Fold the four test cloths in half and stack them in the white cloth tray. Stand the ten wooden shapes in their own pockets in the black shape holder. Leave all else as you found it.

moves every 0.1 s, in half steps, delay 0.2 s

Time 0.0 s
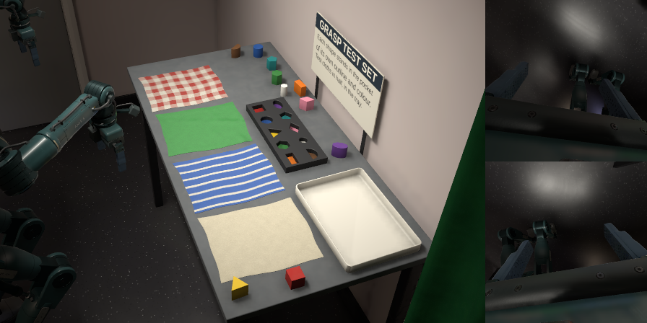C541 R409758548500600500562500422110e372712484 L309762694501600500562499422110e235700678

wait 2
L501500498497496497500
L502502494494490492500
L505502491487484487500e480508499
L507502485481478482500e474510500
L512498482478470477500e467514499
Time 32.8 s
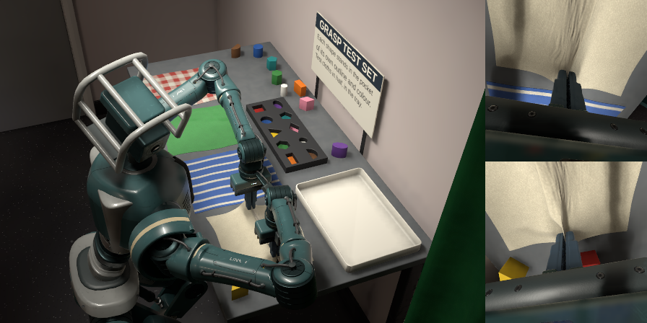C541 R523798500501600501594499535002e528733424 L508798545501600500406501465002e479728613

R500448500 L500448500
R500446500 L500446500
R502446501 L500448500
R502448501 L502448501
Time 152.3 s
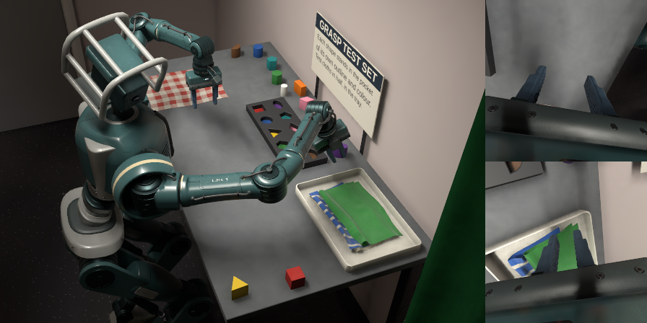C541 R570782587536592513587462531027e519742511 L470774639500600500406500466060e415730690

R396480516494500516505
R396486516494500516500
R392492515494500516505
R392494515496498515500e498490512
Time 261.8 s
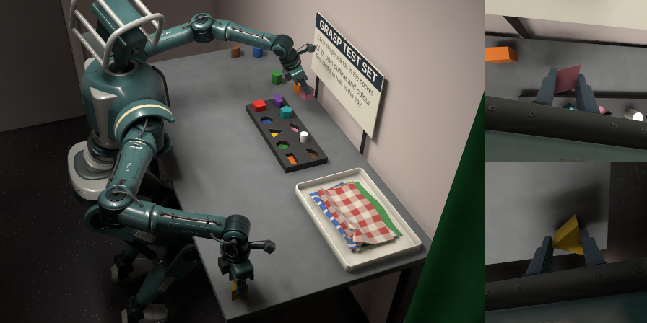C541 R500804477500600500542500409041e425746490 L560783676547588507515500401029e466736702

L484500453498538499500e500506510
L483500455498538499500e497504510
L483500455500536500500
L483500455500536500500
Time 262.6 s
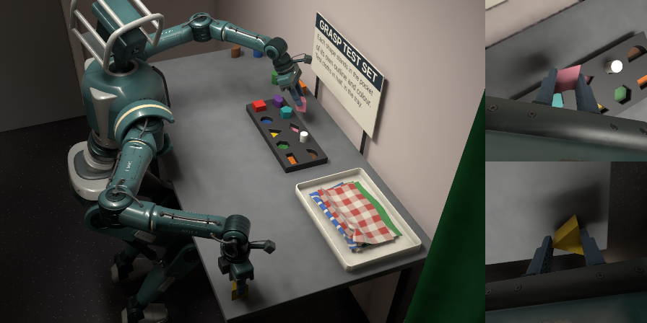C541 R500804477500600500542500409041e425746490 L553784656543588481459500409029e465738705

L485524462500532500500
L489536475500520500500
L495538491
L498536499500502500500
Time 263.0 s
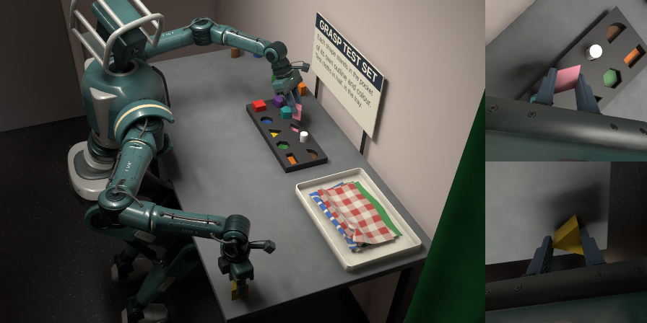C541 R500804477500600500542500409041e425746490 L550787647537588470438499422029e466743704

L500528500
L500516500
hold
hold
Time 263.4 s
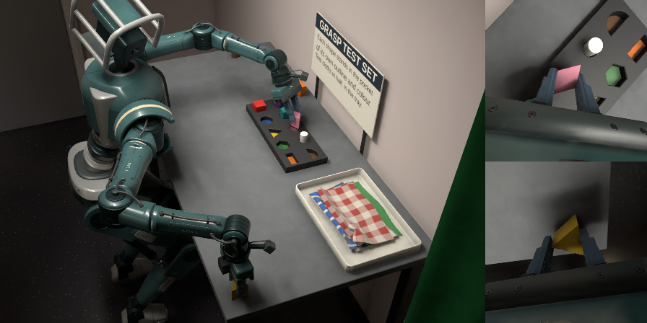C541 R500804477500600500542500409041e425746490 L549794647536588470436500423029e466746705

hold
L502504501e501496498
L502506501e503496497
L502508501
L500508500
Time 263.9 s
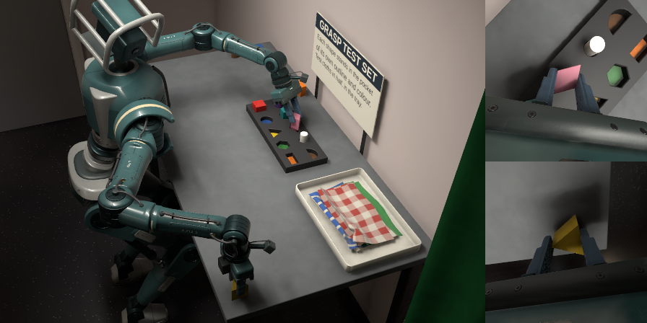C541 R500804477500600500542500409041e425745490 L549795647536588470437500423029e466745704

L500506500
L500506500
L500508500
L502512501
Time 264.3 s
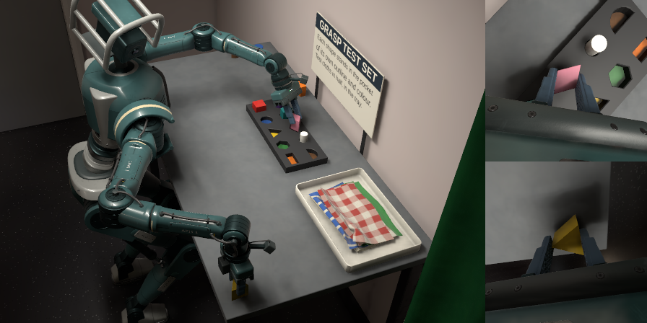C541 R500804477500600500542500409041e425746490 L549796647537588470437500423029e466746704

L502516501
L502500501
hold
hold
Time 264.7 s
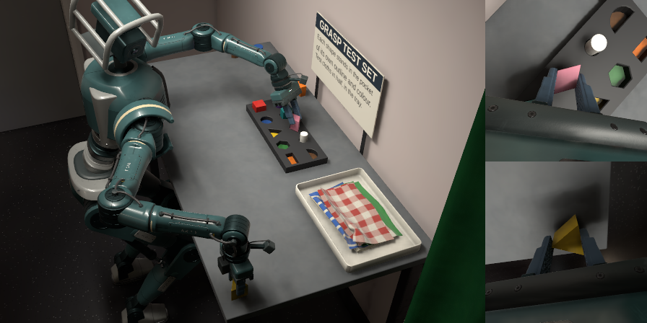C541 R500804477500600500542500409041e425746490 L549796647536588470437499423029e466746705

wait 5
L500500500
L500502500
L500504500
L500506500
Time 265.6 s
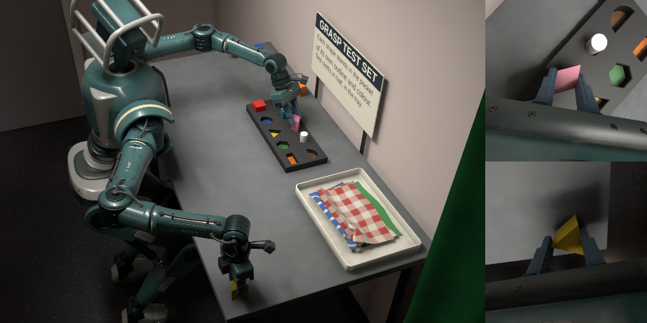C541 R500804477500600500542500409041e425746490 L549796647536588470437499423029e466746705

L500508500
L500508500
L500508500
L500510500
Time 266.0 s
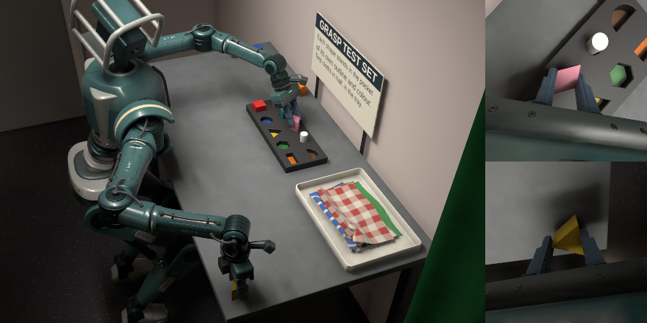C541 R500804477500600500542500409041e425746490 L549798647537588470437500423029e466747705

L500510500
L500510500
L500508500
L500508500
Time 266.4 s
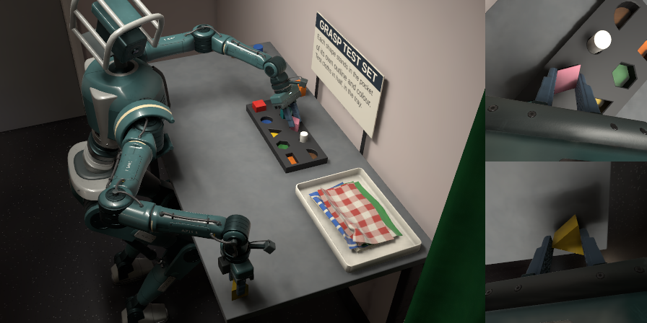C541 R500804477500600500542500409041e425746490 L549799647536588470437500423029e466748705

L500510500
hold
L500500500
hold
hold
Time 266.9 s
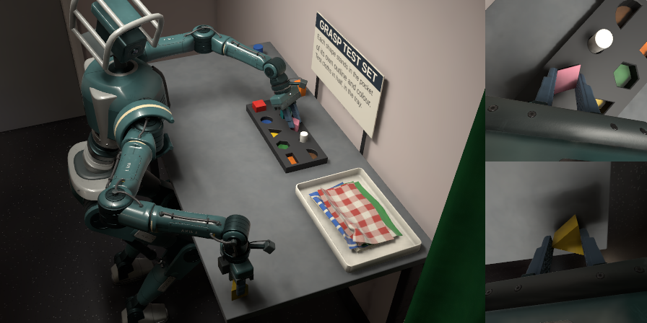C541 R500804477500600500542500409041e425746490 L549800647537588470437500423029e466748705

hold
hold
hold
L500502500500500500514
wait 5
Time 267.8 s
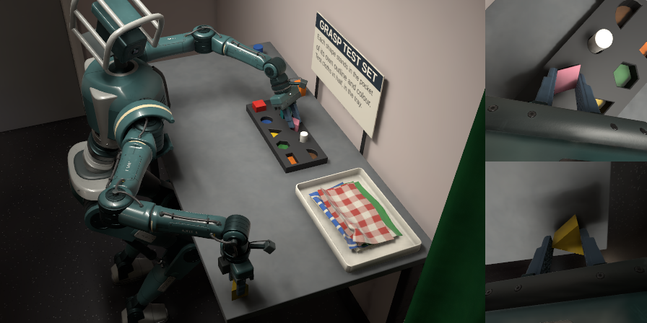C541 R500804477500600500542500409041e425746490 L549800647537588470437500423029e466749705

hold
hold
R500488500 L501488498
R500474500 L500476500
R500458500 L500462500
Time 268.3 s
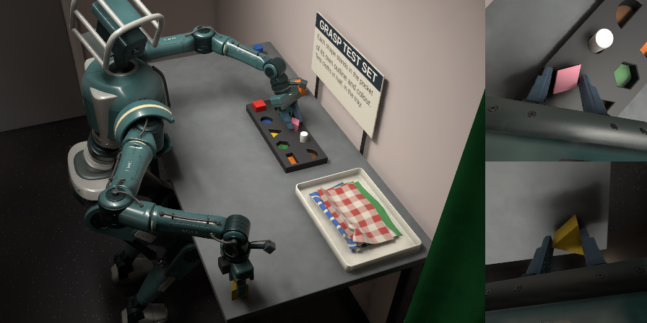C541 R500804477500600500542500409041e425746490 L549800647536588470437500423043e466748705

R500448503 L502454501
R502440507 L502448504500498500500
R503440518500498500500 L499446507500496500500
R511454550500496500500 L497460523500490503500
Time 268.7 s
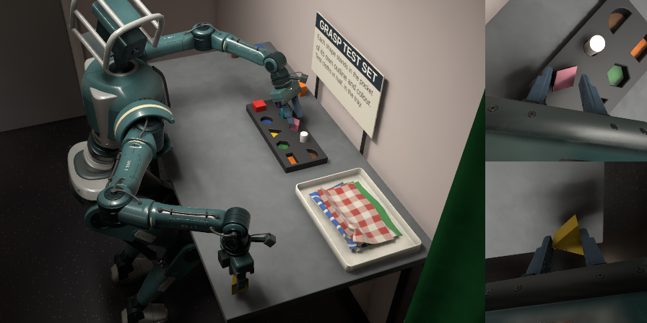C541 R500795477500600500542500409041e425744490 L549792647537588470437500423043e466744705

R516472581502494501500e514504499 L495478537501484506503
R521488600502492501500e520508498 L493492549501480506500e488482524
R522496606502490501500e525508498 L492498550501480506500
R521500610500490500500 L491498552502478507500
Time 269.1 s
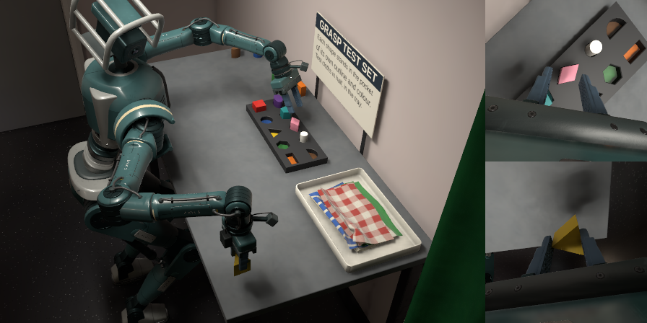C541 R502786489500600500545500410041e427744490 L548785652537589473444498417046e464740708

R521500610500492500500 L492502550501478508503
R521500610502492501500 L492502550501478506500
R519500609502490501500 L492502553501478506500
R521498610502490501500 L491500552502478507500
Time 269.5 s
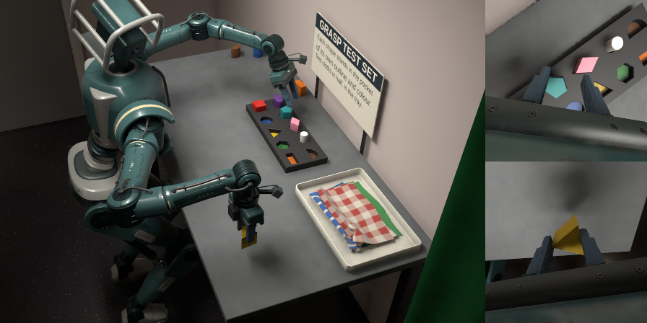C541 R506786511500600499550499413041e435745490 L547785663537591479457496410049e461739713

R521498610502492501500 L492500550501478508503
R519500609502492501500 L492500550501478506500e489490517
R521500610500490500500 L492502553501478506500e489490517
R521500610500490500500 L491500552502478507500e489490514
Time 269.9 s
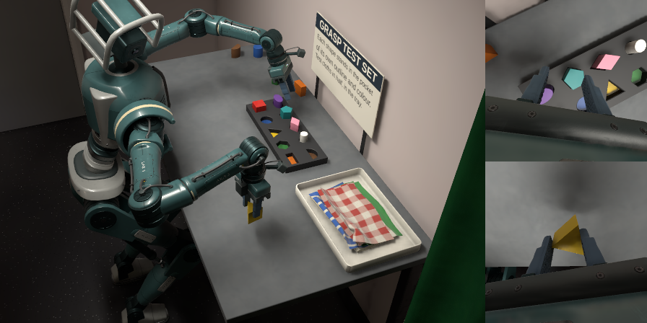C541 R509786534499600499555500417041e451746492 L545785673535592485472495404052e458738717

R522500609501492498500 L492500550501478508500
R521500610503492500500 L492500550501478506500
R519500609502492501500e596510556 L489502551501478506504
R519500609500490500500e594506565 L489502551502478507500
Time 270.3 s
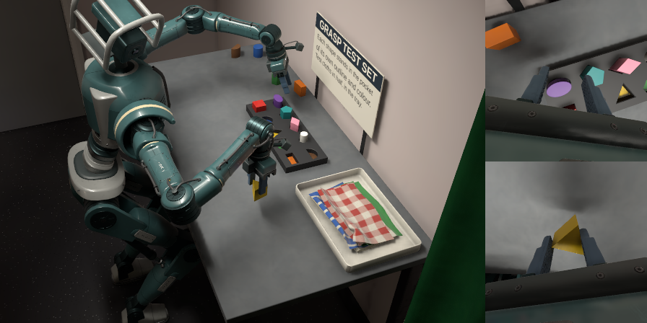C541 R513786557500600500561500420041e471750500 L543785684533594491488495401052e456736720

R520500607500490500500e589502571 L492500550502480507500
R519500609500490500500 L491502552501480508500
R519498609500492500500 L491500552499478507503
R519498609501492498500 L489498551501478506500
